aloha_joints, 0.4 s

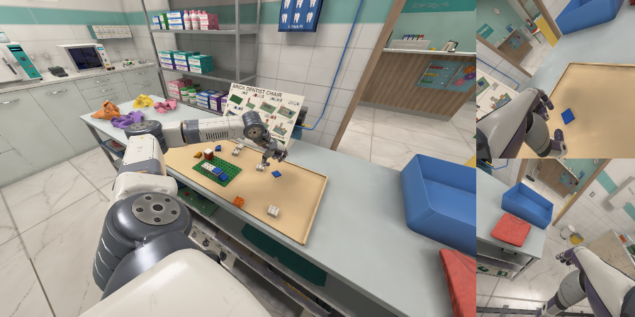R joints -50 79 98 115 94 -100 15, 351 -486 307, 0 0 -100, 100 0 0, 96, tips 15 -12 123, 21 106 124, 4 106 125, -13 107 122, -28 104 102. L joints 57 78 -58 109 73 -57 19, 535 376 71, 0 0 -100, -97 24 0, 26, tips 16 -19 106, 16 -76 108, 6 -44 74, -10 -40 66, -22 -39 60. Torso joints 655. Base. Head 52 39. Camera 103 67 517, 48 61 -63, 78 -62 0
[1.002, 1.364, -1.012, 1.906, 1.278, -0.989, 0.323, 0.27, 0.016, -0.019, 0.106, 0.016, -0.076, 0.108, 0.006, -0.044, 0.074, -0.010, -0.040, 0.066, -0.022, -0.039, 0.060, -0.874, 1.386, 1.715, 2.011, 1.647, -1.751, 0.261, 1.00, 0.015, -0.012, 0.123, 0.021, 0.106, 0.124, 0.004, 0.106, 0.125, -0.013, 0.107, 0.122, -0.028, 0.104, 0.102, 0.655, 0.000, 0.000, 0.000, 0.901, 0.682]

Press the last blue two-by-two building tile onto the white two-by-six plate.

[1.030, 1.298, -1.056, 1.863, 1.239, -0.982, 0.334, 0.27, 0.016, -0.018, 0.106, 0.016, -0.075, 0.108, 0.006, -0.044, 0.074, -0.010, -0.040, 0.065, -0.021, -0.039, 0.060, -0.874, 1.386, 1.715, 2.010, 1.647, -1.750, 0.261, 1.00, 0.015, -0.012, 0.123, 0.021, 0.106, 0.124, 0.004, 0.106, 0.125, -0.013, 0.107, 0.122, -0.028, 0.104, 0.102, 0.655, 0.000, 0.000, 0.000, 0.901, 0.682]
